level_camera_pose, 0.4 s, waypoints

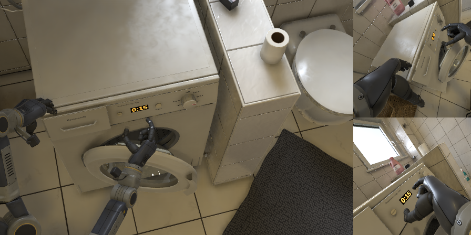R -75 1458 630, -30 13 95, 89 -31 32, 43, tips 15 8 119, 15 88 123, 6 43 75, -10 40 66, -22 39 59. L -357 1336 575, 0 100 0, -51 0 -86, 96, tips 15 12 123, 21 -106 124, 4 -106 125, -13 -107 122, -28 -104 102. Camera 2242, 3 91 41, 100 -4 0
R481865408470513595589469532043t500500500i500500500m500500500r500500500l500500500 L411834394500600500449500414096t500500500i500500500m500500500r500500500l500500500

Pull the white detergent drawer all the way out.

R465865404471516594564430532033t500506489i500492486
